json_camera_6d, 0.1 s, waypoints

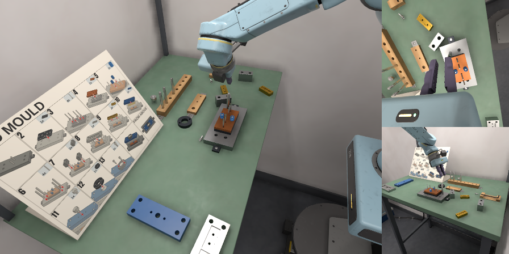R 117 -150 728, 29 33 90, 85 33 -40, 15. Camera 570, -6 -70 -71
{"arm": {"position": [0.117, -0.150, 0.728], "rotation": [0.431, -0.884, 0.182, 0.854, 0.333, -0.400], "gripper": 0.015}}

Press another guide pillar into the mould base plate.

{"arm": {"position": [0.024, -0.192, 0.748], "rotation": [0.074, -0.945, 0.319, 0.992, 0.038, -0.118], "gripper": 0.014}}
